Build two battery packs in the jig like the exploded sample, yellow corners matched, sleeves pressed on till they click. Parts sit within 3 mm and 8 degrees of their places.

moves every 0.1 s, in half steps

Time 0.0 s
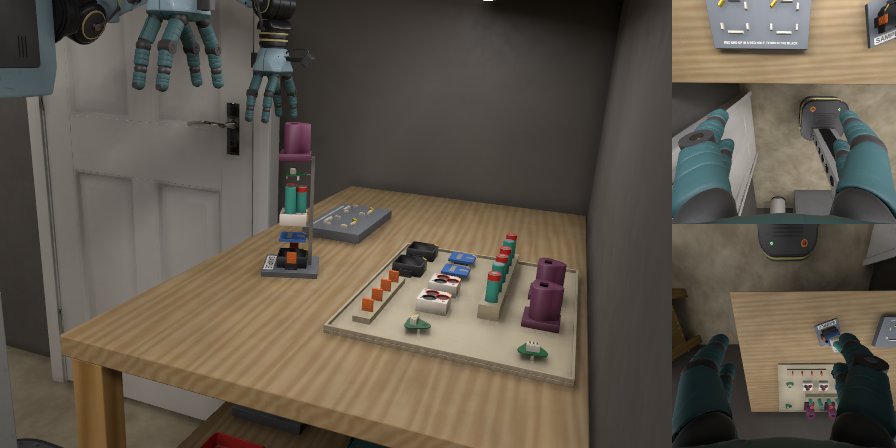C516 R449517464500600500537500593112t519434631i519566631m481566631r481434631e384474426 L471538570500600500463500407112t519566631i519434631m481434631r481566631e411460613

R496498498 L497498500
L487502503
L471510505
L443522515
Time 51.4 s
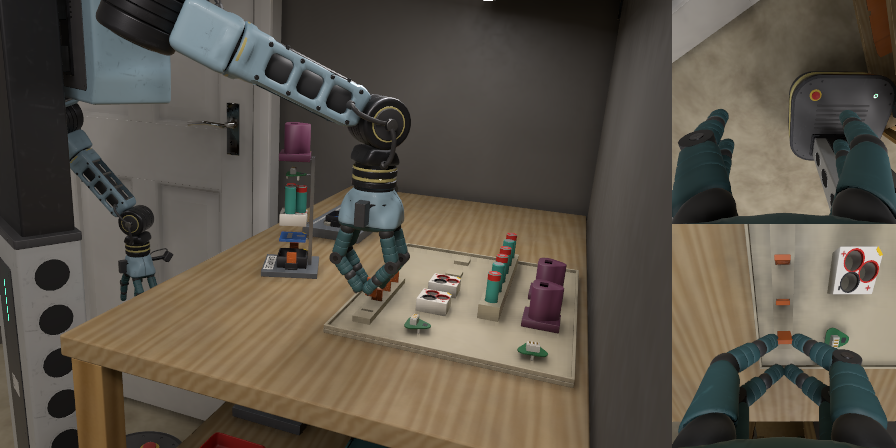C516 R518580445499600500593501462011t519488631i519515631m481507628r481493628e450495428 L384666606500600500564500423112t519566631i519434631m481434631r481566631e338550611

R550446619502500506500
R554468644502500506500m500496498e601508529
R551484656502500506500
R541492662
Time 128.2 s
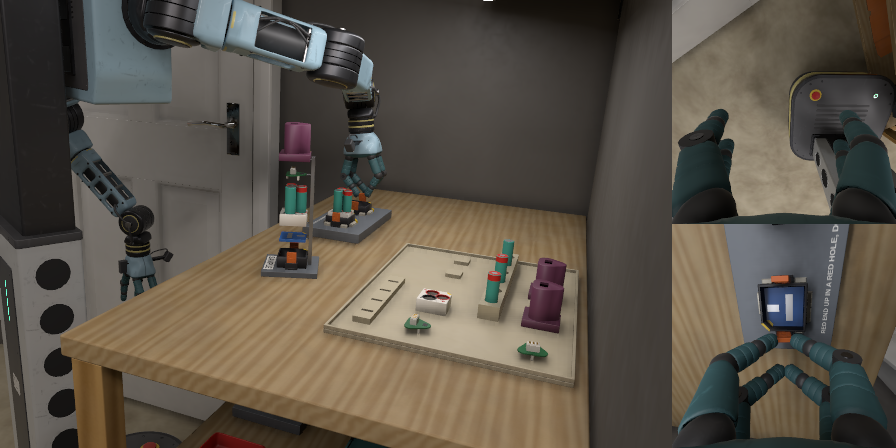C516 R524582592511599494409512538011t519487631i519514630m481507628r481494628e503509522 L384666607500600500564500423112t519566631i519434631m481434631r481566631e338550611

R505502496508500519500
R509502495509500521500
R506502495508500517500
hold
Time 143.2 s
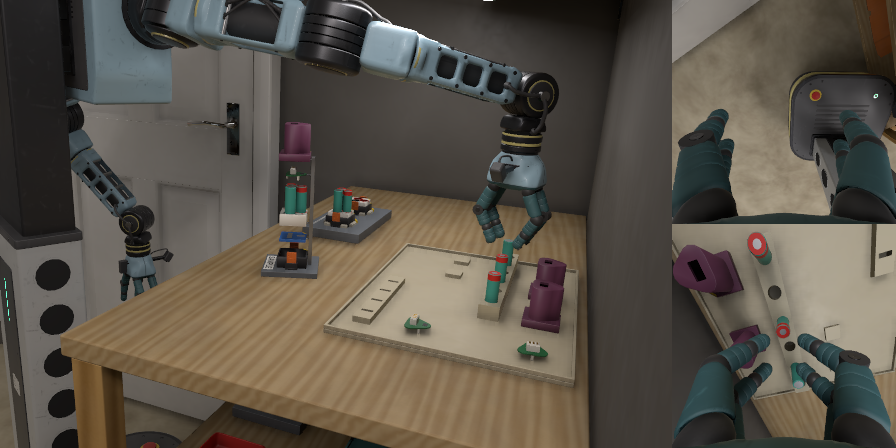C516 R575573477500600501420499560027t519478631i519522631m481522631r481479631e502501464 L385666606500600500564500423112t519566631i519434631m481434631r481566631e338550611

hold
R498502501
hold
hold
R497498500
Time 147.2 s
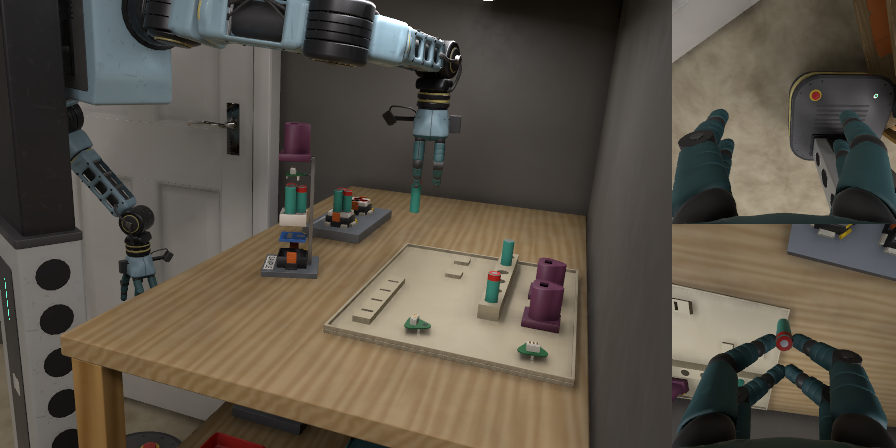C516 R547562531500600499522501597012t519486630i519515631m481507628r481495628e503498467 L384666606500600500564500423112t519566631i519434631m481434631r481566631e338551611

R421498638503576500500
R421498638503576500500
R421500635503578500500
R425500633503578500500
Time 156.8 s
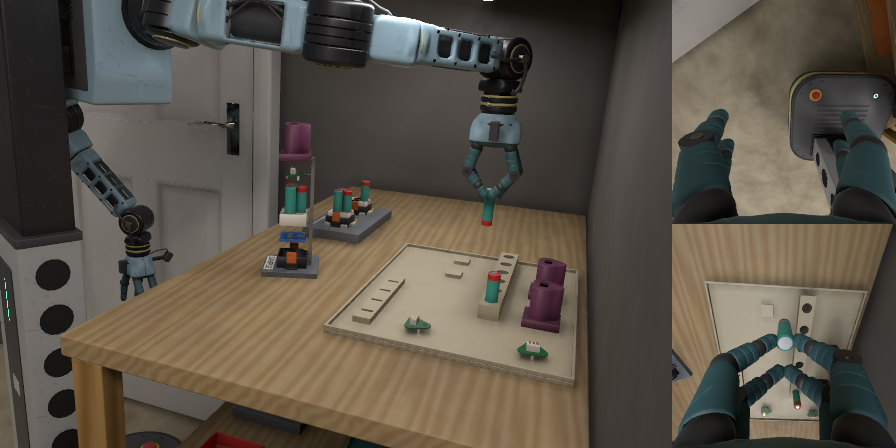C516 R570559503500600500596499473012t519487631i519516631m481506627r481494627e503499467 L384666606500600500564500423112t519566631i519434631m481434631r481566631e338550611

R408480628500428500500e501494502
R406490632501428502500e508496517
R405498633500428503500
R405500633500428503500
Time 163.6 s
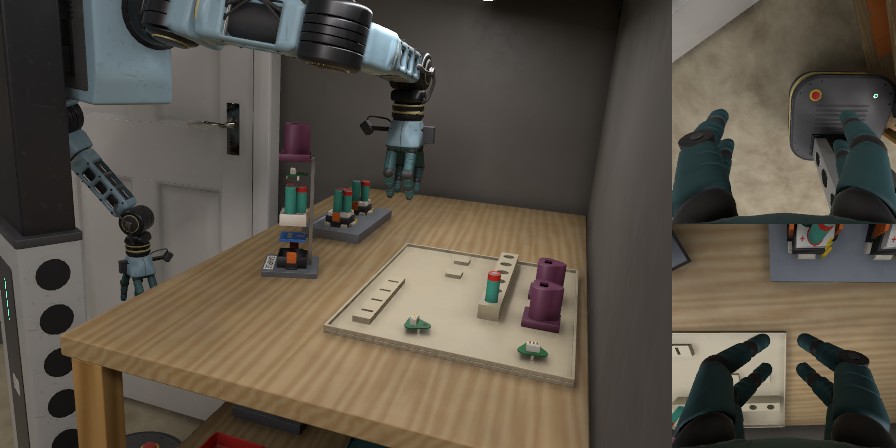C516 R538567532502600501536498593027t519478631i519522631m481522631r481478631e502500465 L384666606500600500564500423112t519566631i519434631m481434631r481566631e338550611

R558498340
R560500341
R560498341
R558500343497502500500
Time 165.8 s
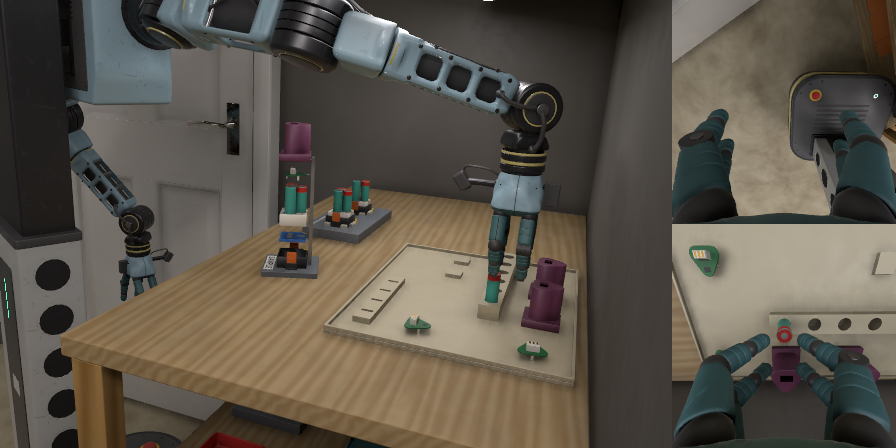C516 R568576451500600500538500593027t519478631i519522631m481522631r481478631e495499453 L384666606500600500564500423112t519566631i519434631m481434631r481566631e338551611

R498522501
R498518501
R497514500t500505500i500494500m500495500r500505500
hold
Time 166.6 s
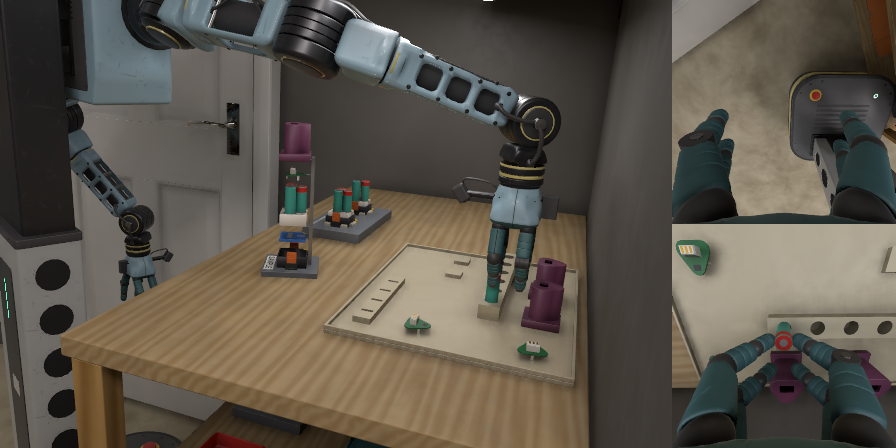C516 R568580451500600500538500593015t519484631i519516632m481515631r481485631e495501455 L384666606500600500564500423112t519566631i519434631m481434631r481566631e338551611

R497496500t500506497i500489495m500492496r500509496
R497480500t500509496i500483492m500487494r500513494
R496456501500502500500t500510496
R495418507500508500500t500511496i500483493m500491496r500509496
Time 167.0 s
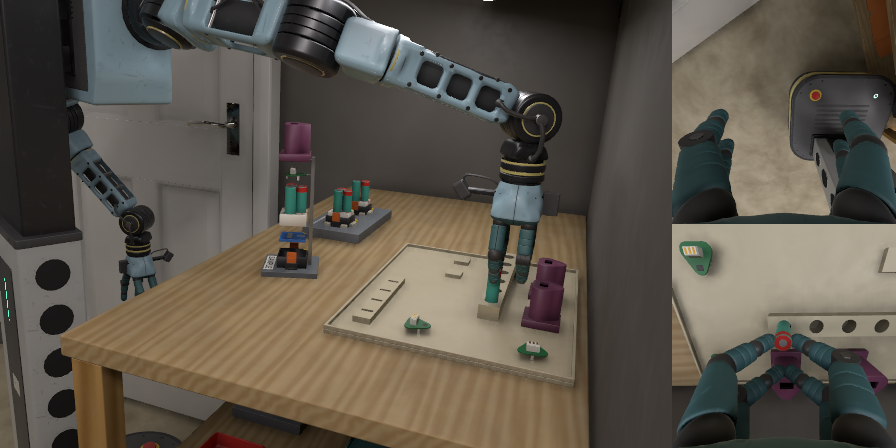C516 R568578451500600500538500592013t519485631i519514631m481506627r481494628e495500454 L385666606500600500564500423112t519566631i519434631m481434631r481566631e338551611

R491390515500514500500r500507497
R482376538500522500500m500494497
R470380568500526500500
R456406602500530500500
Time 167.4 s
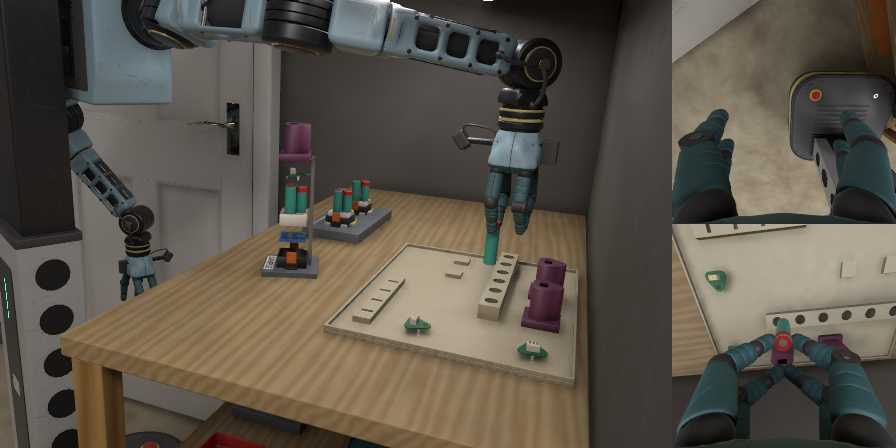C516 R566559456500600500547500588013t519485631i519514631m481506627r481494628e491494448 L384666606500600500564500423112t519566631i519434631m481434631r481566631e338551611

R446436628500532500500
R439466644501532502500
R437484654501532502500
R433494656501532502500
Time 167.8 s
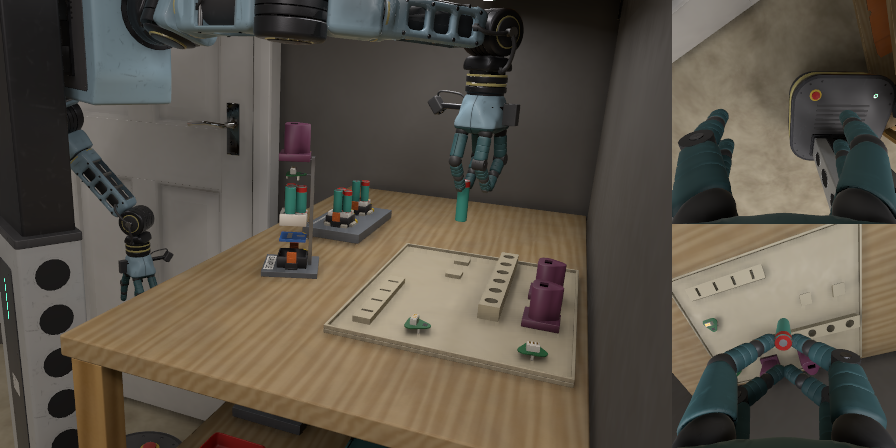C516 R558551479501600499563500578013t519485631i519514631m481506627r481494628e489492446 L384666606500600500564500423112t519566631i519434631m481434631r481566631e338551611

R433498656501532502500
R432500658501532502500
R433498659503532500500
R433500659503532500500e546518558
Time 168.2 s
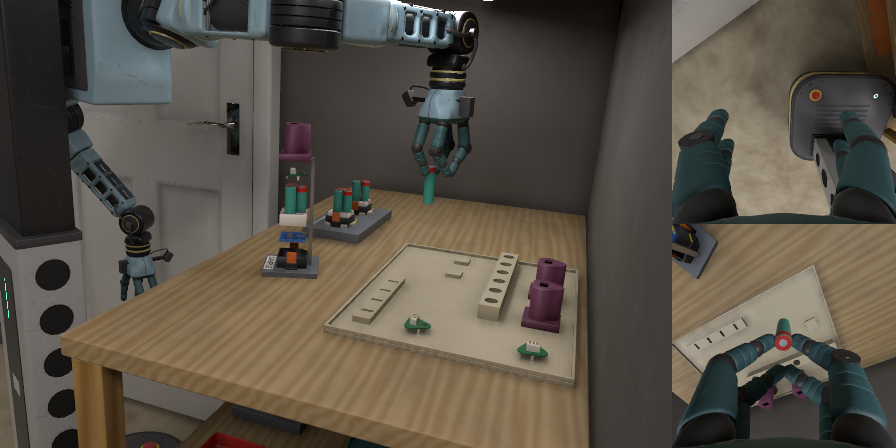C516 R550551501501600499574500567013t519485631i519514631m481506627r481494628e494495451 L385666606500600500564500423112t519566631i519434631m481434631r481566631e338551611

R435498658503530500500e548522572
R435498655501530502500e549522584
R433498656501530502500e548526595
R435498655503532500500e544522603
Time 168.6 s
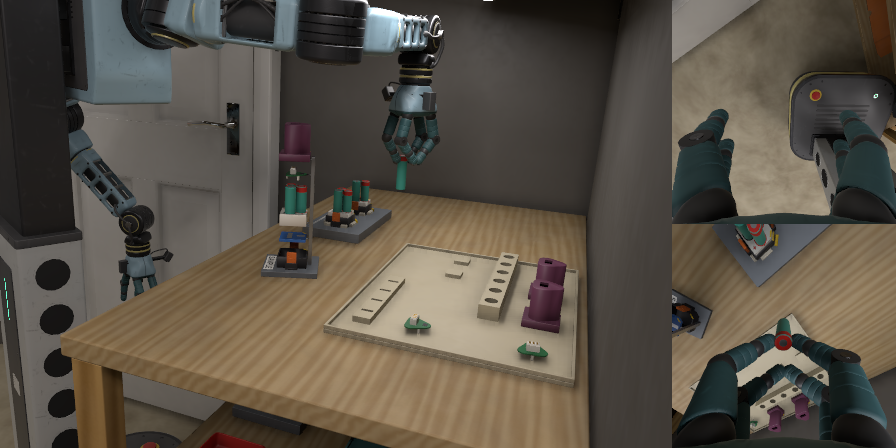C516 R540551527500600499585500553013t519485631i519514631m481506627r481494628e502499464 L384666606500600500564500423112t519566631i519434631m481434631r481566631e338550611

R435498655503532500500
R435498655503532500500
R435498652503532500500
R437498645502532499500
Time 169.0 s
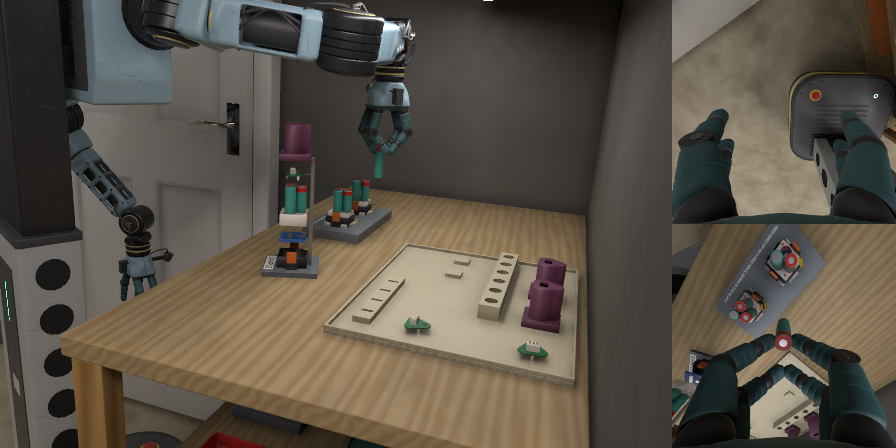C516 R529551557500600499594500534013t519485631i519514631m481506627r481494628e508502484 L384666606500600500564500423112t519566631i519434631m481434631r481566631e338551611

R441500635502530499500
R453516607502528499500
R466534579502524499500e492514570
R481560543e493518542
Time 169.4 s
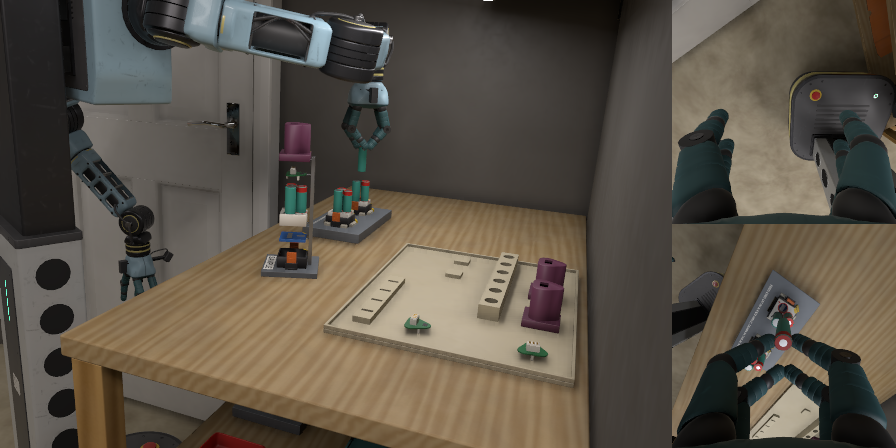C516 R521553575500600499598500520013t519485631i519514631m481506627r481494628e508505502 L384666607500600500564500423112t519566631i519434631m481434631r481566631e337551611

R491578518
R497576503
R499558498
R500534497
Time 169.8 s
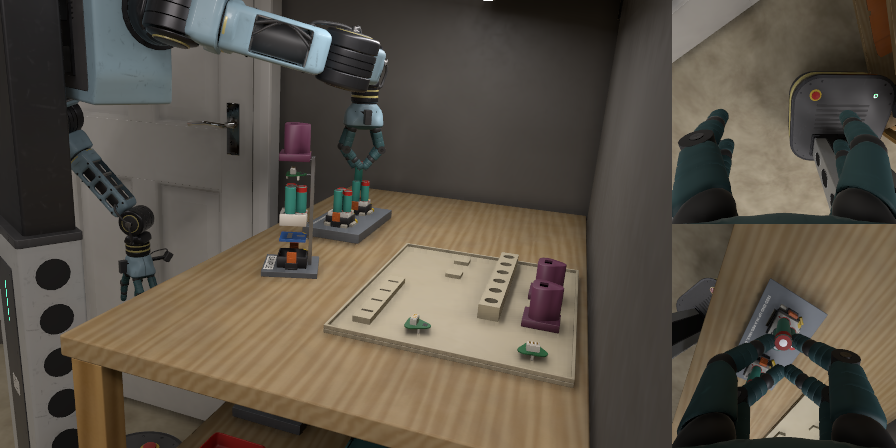C516 R520565579500600499599500515013t519485631i519514631m481506627r481494628e507509504 L384666606500600500564500423112t519566631i519434631m481434631r481566631e337550611

hold
R497506497
hold
hold
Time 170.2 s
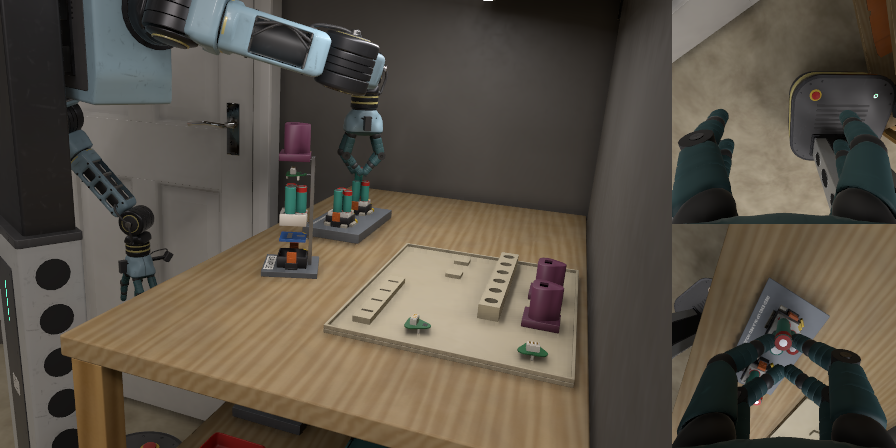C516 R520568579500600500599500515013t519485631i519514631m481506627r481494628e507510504 L384666607500600500564500423112t519566631i519434631m481434631r481566631e337550611

R499498498
R500498497
R502500493500500503500
R502502490500498503500
R501504492
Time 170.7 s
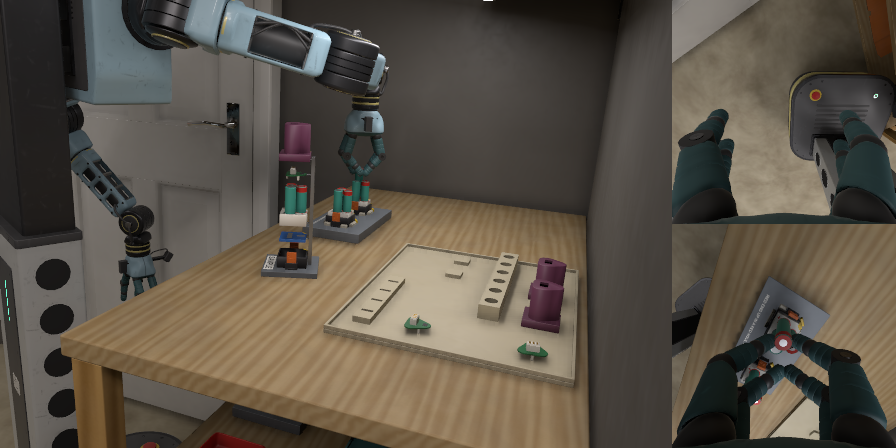C516 R520568579499600500599501515013t519485631i519514631m481506627r481494628e507510503 L384666607500600500564500423112t519566631i519434631m481434631r481566631e338551611

R499506496
R499508498
R499508498
R499510498
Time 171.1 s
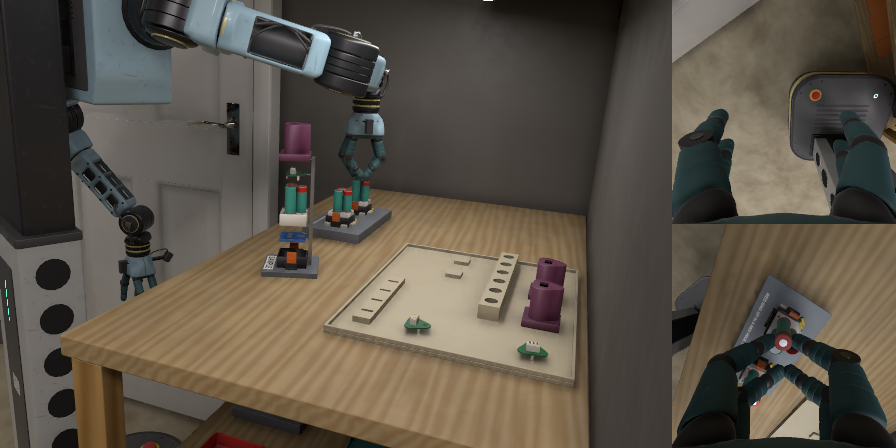C516 R520569578499600500599501516013t519485631i519514631m481506627r481494628e507510503 L384666607500600500564500423112t519566631i519434631m481434631r481566631e337551611

R499510498
R499512498
R499512498
R499512498
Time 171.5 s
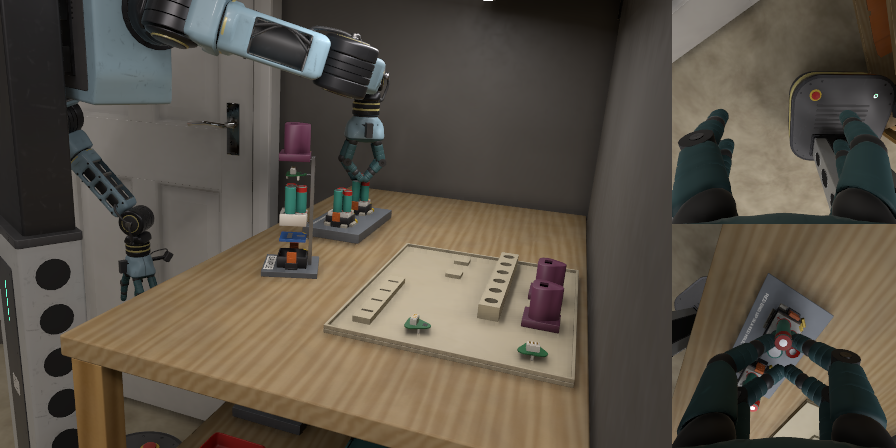C516 R520571578499600500599501516013t519485631i519514631m481506627r481494628e507511503 L384666607500600500564500423112t519566631i519434631m481434631r481566631e337551611

R499510498
R499510498
R499508498
hold
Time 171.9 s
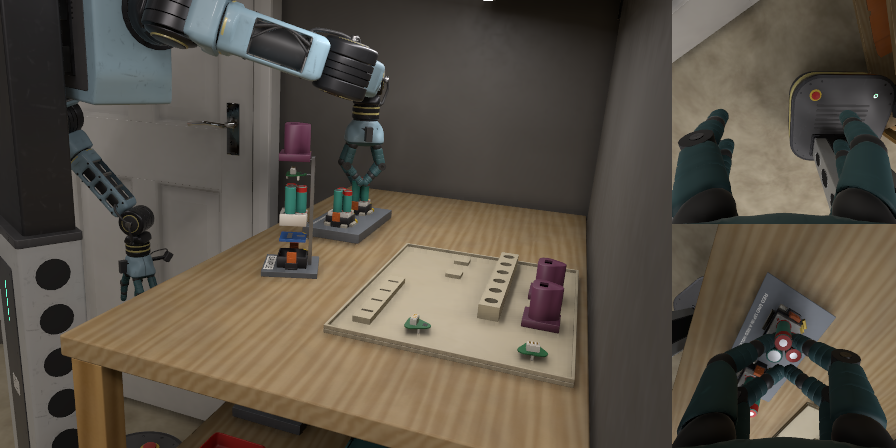C516 R520573578499600500599501516013t519485631i519514631m481506627r481494628e507512504 L384666607500600500564500423112t519566631i519434631m481434631r481566631e337551611

hold
hold
R497500500t500509497i500487495m500495498r500505498
R497502500t500503499i500495498m500498499r500502499
Rt500499500i500501500m500501500r500499500
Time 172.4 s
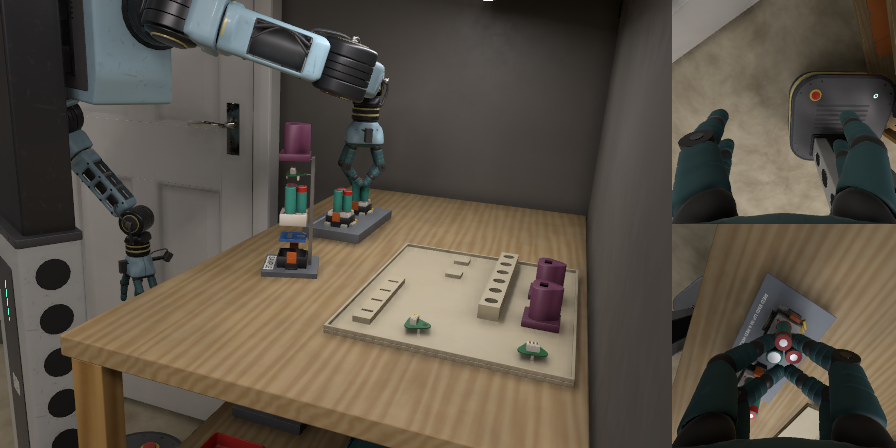C516 R520574578499600500599501516013t519485631i519514631m481507628r481494628e506512504 L384666607500600500564500423112t519566631i519434631m481434631r481566631e337551611

R499500498t500497500i500503500m500503500r500497500
Rt500496500i500504500m500504500r500496500
R500496497
R501482494499498498500t500499500i500503500m500505501r500494501
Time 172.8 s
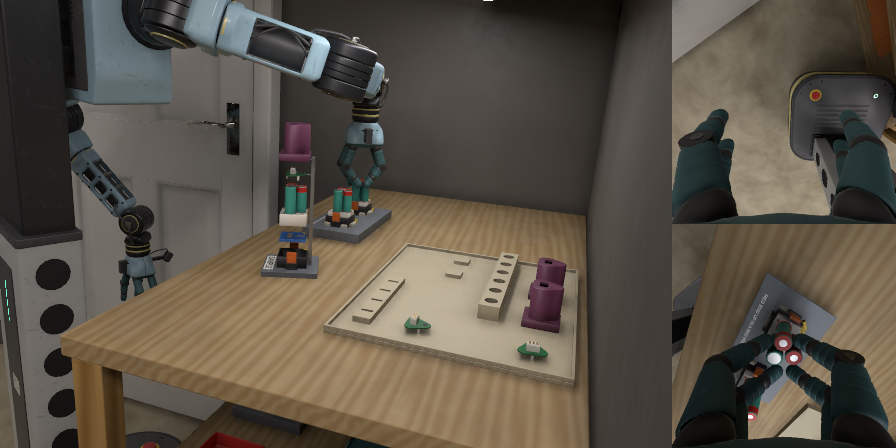C516 R520574578499600500599501516021t519481631i519518631m481510628r481490628e506512504 L384666607500600500564500423112t519566631i519434631m481434631r481566631e337551611

R503466487500494497500i500499500m500506503r500493503
R512460457499488496500t500504499i500493498m500500501r500499501
R524466422498480494500t500502500i500498500m500504502r500496502
R538480385497474493500t500503499i500495498m500498499r500503499
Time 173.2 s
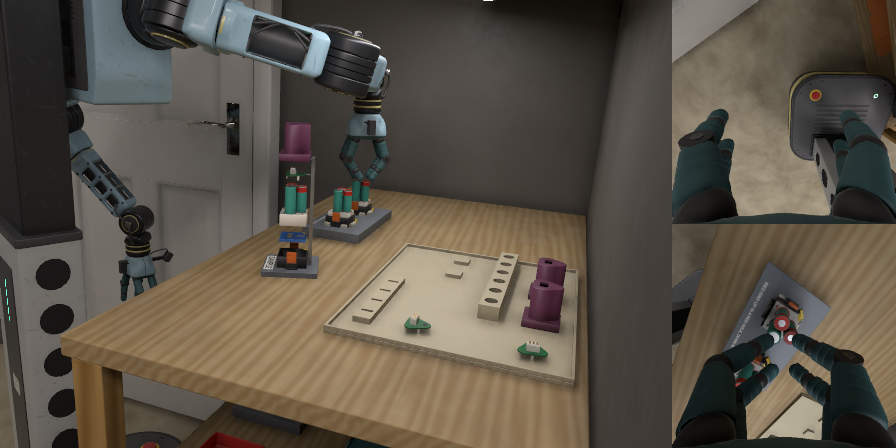C516 R522569573502600499598499522016t519483630i519515630m481513629r481486630e508510498 L384666607500600500564500423112t519566631i519434631m481434631r481566631e338551611

R546490360497470493500t500500501i500502501m500504502r500497502e498472376
R551496346497470493500r500497501
R553498339495470494500
R553500339494470492500
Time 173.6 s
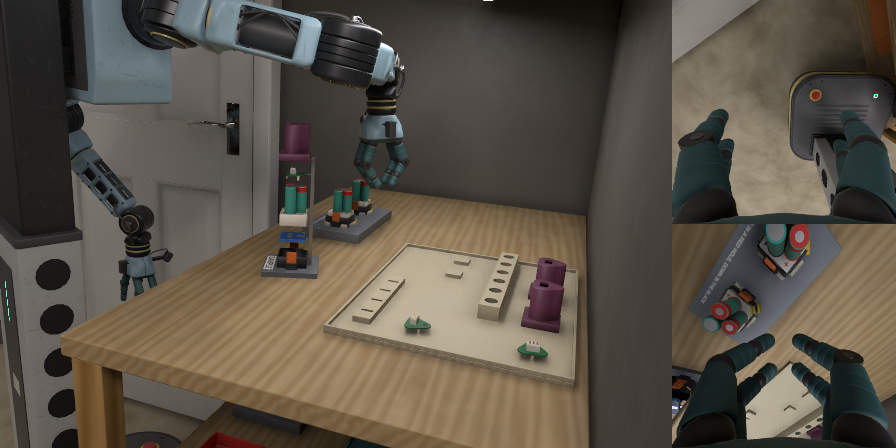C516 R530567549506600499592495538017t519483631i519517631m481517631r481484631e506505476 L384666606500600500564500423112t519566631i519434631m481434631r481566631e338550611

R553500339494470492500
R553500339494472492500
R553498339494472492500
R551498341491472492500
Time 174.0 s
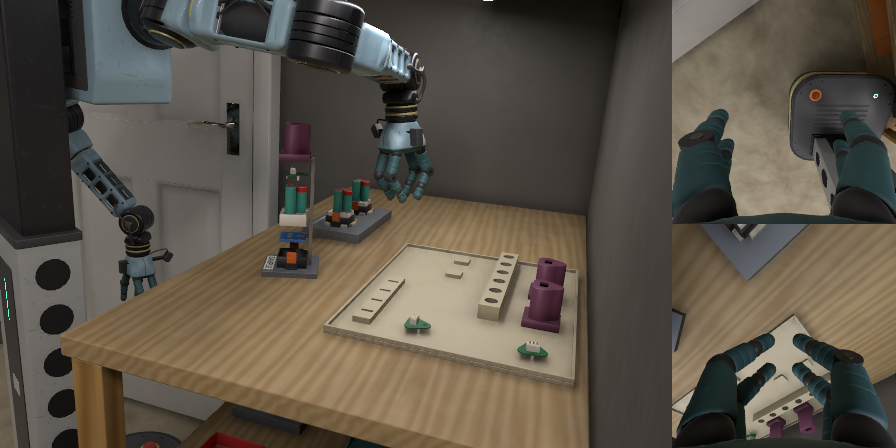C516 R538568525511599497585492552018t519483631i519517631m481517631r481483631e498499457 L384666606500600500564500423112t519566631i519434631m481434631r481566631e338550611

R551498341491470492500
R551498341491470492500
R551498341492470491500
R551498341491472492500
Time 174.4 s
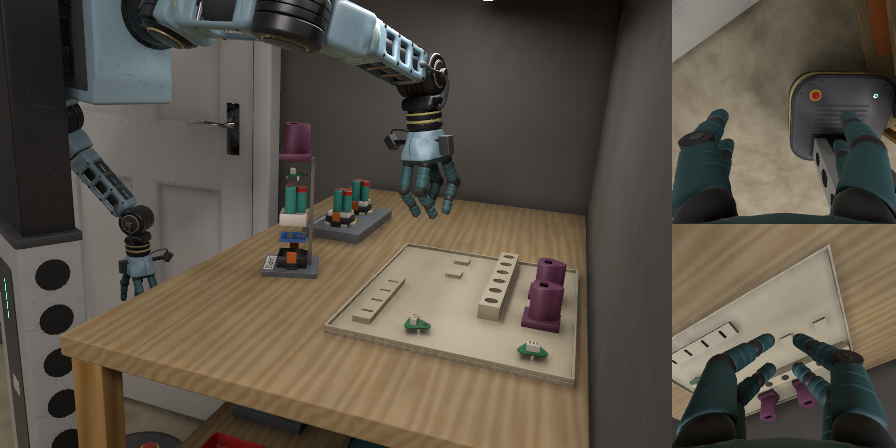C516 R548568495516599496573491567018t519483631i519517631m481517631r481483631e488493445 L384666606500600500564500423112t519566631i519434631m481434631r481566631e338550611

R553498339491472492500e456476461
R554498341491472492500e459482469
R553498342491470492500e468488477
R551498341491470492500e476492483
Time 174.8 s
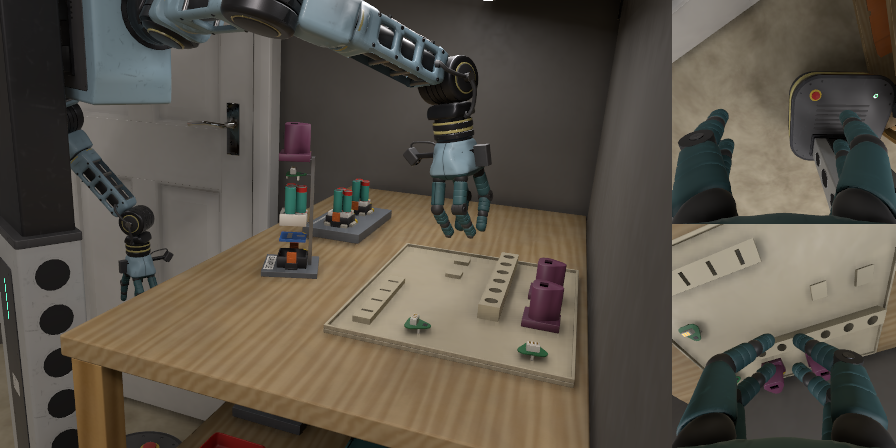C516 R557568469521598494561491579018t519483631i519517631m481517631r481483631e481489440 L384666606500600500564500423112t519566631i519434631m481434631r481566631e338551611

R551498341489470493500
R551498341488472492500
R551504343488472492500
R550520349488472492500
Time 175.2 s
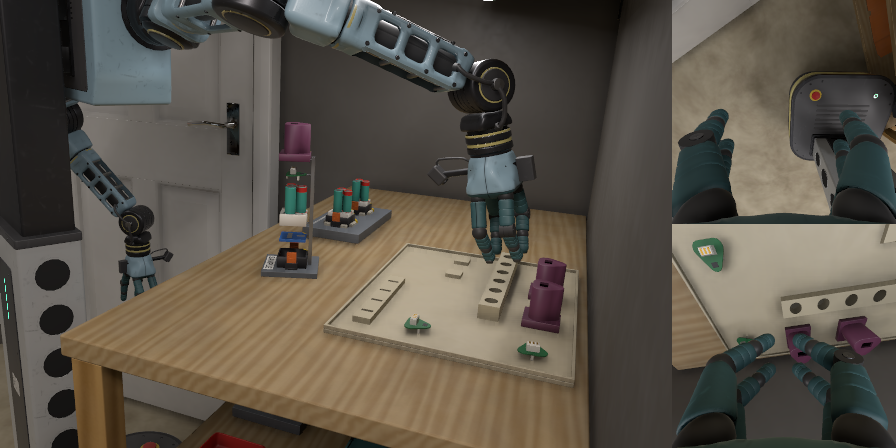C516 R564568445525597493548493587018t519483631i519517631m481517631r481483631e480489439 L384666606500600500564500423112t519566631i519434631m481434631r481566631e338551612

R546542360488472492500
R536564391488472492500
R525576426487474493500
R514568460488480494500
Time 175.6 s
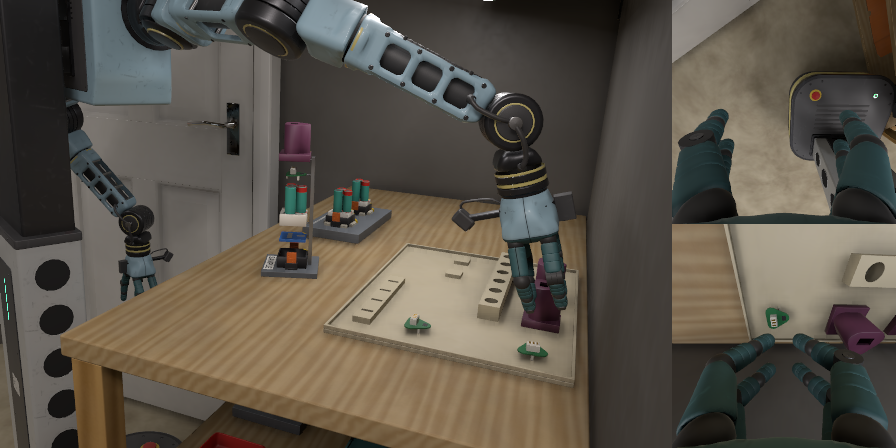C516 R572577422530595493532497595018t519483631i519517631m481517631r481483631e487495444 L384666606500600500564500423112t519566631i519434631m481434631r481566631e337551612

R506554482491488495500
R499534496
hold
hold
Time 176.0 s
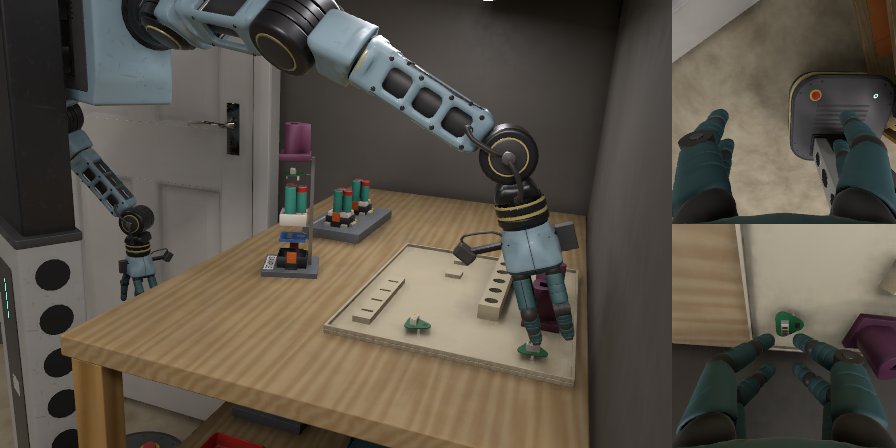C516 R573584419533594491527500596018t519483631i519517631m481517631r481483631e490499448 L384666606500600500564500423112t519566631i519434631m481434631r481566631e337551612

hold
hold
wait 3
R497498505
hold
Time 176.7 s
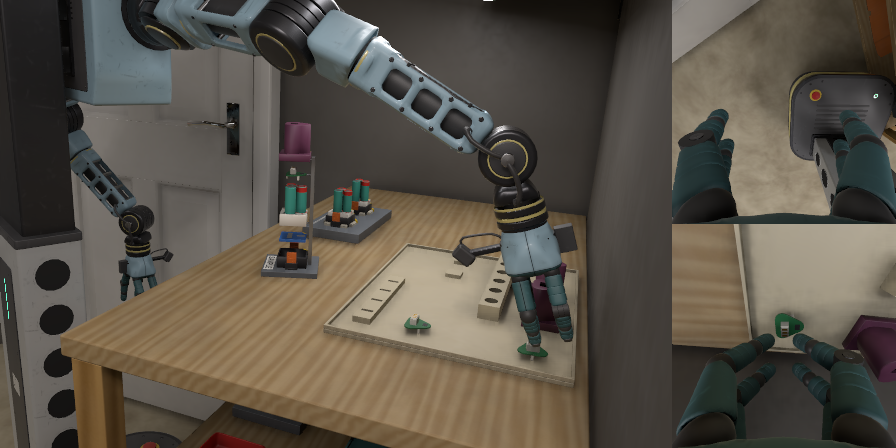C516 R573585420533594490527501596018t519483631i519517631m481517631r481483631e490499448 L384666606500600500564500423112t519566631i519434631m481434631r481566631e338551612

hold
R497496503500498500500
hold
hold
